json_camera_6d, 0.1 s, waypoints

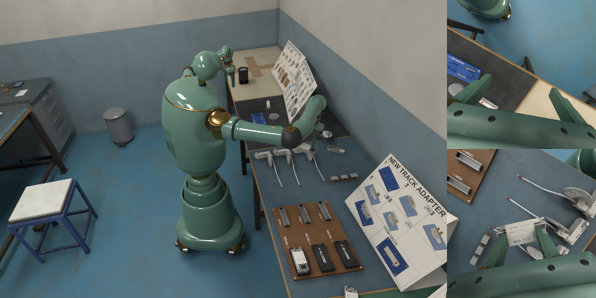R 413 -21 1386, -8 90 42, -75 -33 57, 51. L 43 -464 1940, 10 78 61, -39 -54 75, 110. Base. Camera 1055, -10 -78 -62
{"right": {"position": [0.413, -0.021, 1.386], "rotation": [-0.652, 0.268, -0.709, -0.753, -0.334, 0.567], "gripper": 0.051}, "left": {"position": [0.043, -0.464, 1.940], "rotation": [-0.914, 0.316, -0.255, -0.394, -0.535, 0.747], "gripper": 0.110}, "base": [0.000, 0.000, 0.000]}

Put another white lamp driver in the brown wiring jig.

{"right": {"position": [0.395, 0.015, 1.343], "rotation": [-0.885, 0.105, -0.455, -0.439, -0.516, 0.735], "gripper": 0.021}, "left": {"position": [0.043, -0.465, 1.940], "rotation": [-0.913, 0.317, -0.256, -0.396, -0.540, 0.743], "gripper": 0.110}, "base": [0.000, 0.000, 0.000]}
